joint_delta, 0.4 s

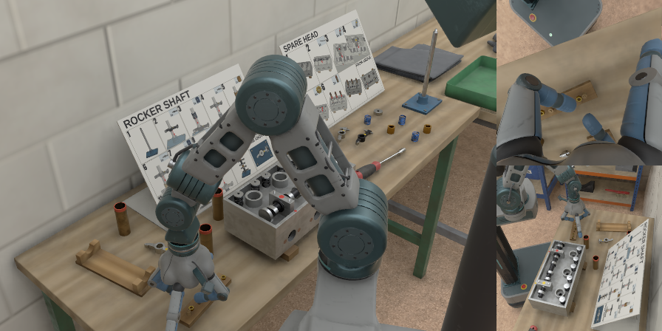R joints 90 -90 24 128 0 28 2, 368 -166 30, 0 0 -100, 100 -3 0, 21, tips 0 -19 127, 124 0 138, 0 21 127, -124 0 138. Torso joints 592. Base. Camera 72 556 908, 19 -80 -57, -98 -22 -1

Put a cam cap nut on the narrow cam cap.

R499501510500500491507499t500500501i500500499m500498500r500500499 B500500500
